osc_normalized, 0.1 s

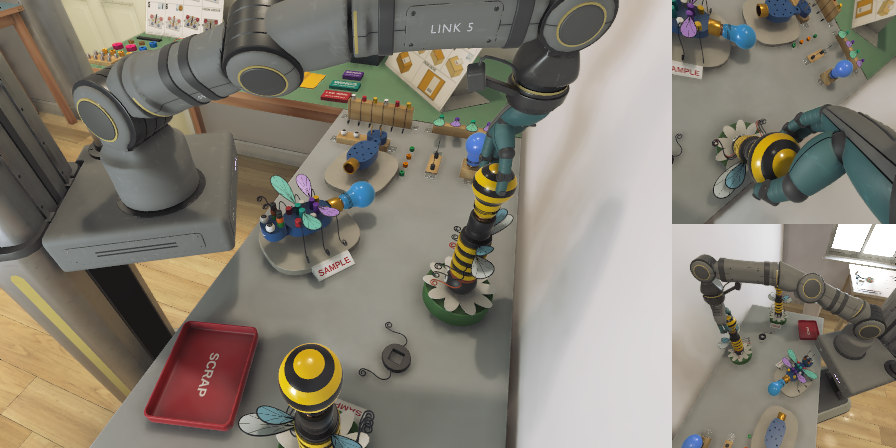R 561 -194 271, -15 -45 -88, 28 84 -47, 50, tips 12 7 105, 20 70 105, 5 70 105. Base. Camera 284 -567 594, 11 71 -70, 99 -16 -2

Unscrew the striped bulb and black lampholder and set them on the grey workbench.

[-0.005, 0.000, 0.000, -0.002, -0.003, 0.341, 0.12, 0.000, 0.000, 0.000, 0.000, 0.000, 0.000, 0.000, 0.000, 0.000, 0.000, 0.000, 0.000]
